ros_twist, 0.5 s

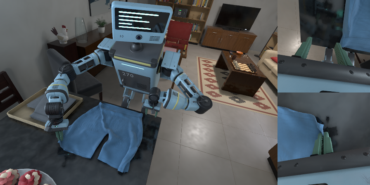R 669 -251 820, 22 13 -97, 52 -85 0, 2. L 275 210 856, -14 0 -99, 2 -100 0, 60. Base. Camera 1036 297 1610, -77 -20 -60, -32 94 10

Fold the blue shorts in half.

right_twist: {linear: {x: 0.000, y: -0.009, z: 0.073}, angular: {x: 0.00, y: 0.00, z: -0.01}}
right_gripper: {position: 0.000}
left_twist: {linear: {x: 0.000, y: 0.000, z: 0.000}, angular: {x: 0.00, y: 0.00, z: 0.00}}
left_gripper: {position: 0.060}
cmd_vel: {linear: {x: 0.000, y: 0.000}, angular: {z: 0.000}}
